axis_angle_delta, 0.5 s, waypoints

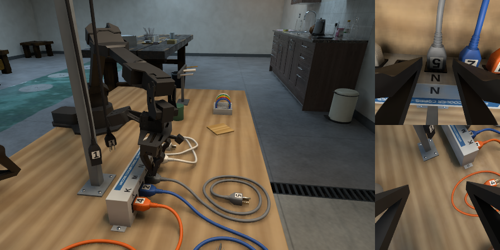R 277 -118 974, 5 63 -77, 97 -23 -12, 66. L 423 123 830, -13 -2 -99, 8 -100 0, 35. Camera 607 -347 1164, -19 89 -41, 98 21 0

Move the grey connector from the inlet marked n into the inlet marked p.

right position: 0.0 0.0 0.0; rotation: -0.03 -0.99 -0.10 0.1
left position: -0.6 -0.1 -2.8; rotation: 0.35 -0.33 -0.88 0.9
